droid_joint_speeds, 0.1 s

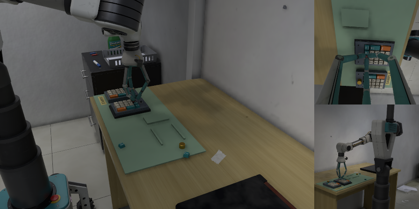R joints 78 30 -105 112 70 -75 -67, 485 -35 58, 0 -1 -100, -89 45 0, 8, tips 0 -11 199, 10 6 199, -8 4 199. Torso joints 400. Base. Camera 222 -960 528, 32 82 -47, 93 -37 -2

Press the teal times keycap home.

[0.00, 0.00, -0.01, 0.02, -0.01, 0.00, 0.02, 1.00, 0.000, 0.018, 0.000, -0.013, -0.007, 0.000, 0.011, -0.008, 0.000, 0.000, 0.000, 0.000, 0.00]
